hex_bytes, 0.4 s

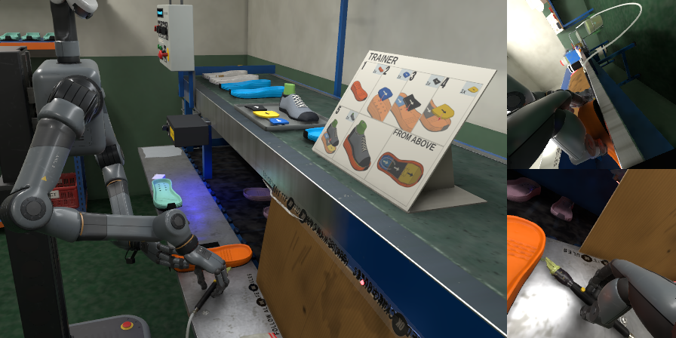R -106 732 1091, -1 100 7, 98 3 -21, 23, tips 17 27 124, 25 66 124, 6 66 124, -14 63 121. L -206 719 1236, 96 17 23, -25 11 96, 83, tips 21 -16 124, 29 -103 124, 6 -127 120, -20 -123 114. Base. Camera 751, 1 33 94, 100 -2 0

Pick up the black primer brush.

800800800800800800FF47FA8288017FA7C38018007B180180D7B6801800800800800800800496800800800800800800800800800800800800800800800
